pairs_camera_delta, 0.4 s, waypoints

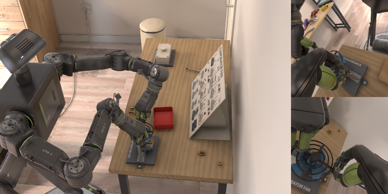R -32 184 1602, 8 76 65, 98 5 -17, 10, tips 15 34 124, 24 59 125, 6 59 124, -10 42 56, -22 42 51. L -8 92 1707, 7 76 65, 69 -51 52, 10, tips 15 -34 124, 23 -60 125, 6 -59 124, -10 -43 56, -22 -42 51. Base. Camera 2193, -7 -75 -65

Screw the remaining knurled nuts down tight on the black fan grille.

R: position x=+1 y=+0 z=-1 rotation rx=-0.6 ry=-11.0 rz=-9.1 grip=+6 thumb thumb_x=+0 thumb_y=-4 thumb_z=+0 index index_x=+0 index_y=+4 index_z=+0 middle middle_x=+0 middle_y=+4 middle_z=+1 ring ring_x=+0 ring_y=+0 ring_z=+0 little little_x=+1 little_y=-1 little_z=+0 | L: position x=+1 y=+1 z=+0 rotation rx=-0.5 ry=-10.9 rz=-9.2 grip=+6 thumb thumb_x=+0 thumb_y=+4 thumb_z=+0 index index_x=+0 index_y=-4 index_z=+0 middle middle_x=+0 middle_y=-4 middle_z=+0 ring ring_x=+0 ring_y=+1 ring_z=+1 little little_x=+0 little_y=+1 little_z=+1 | base forward=+0 left=+0 turn_left=+0.0
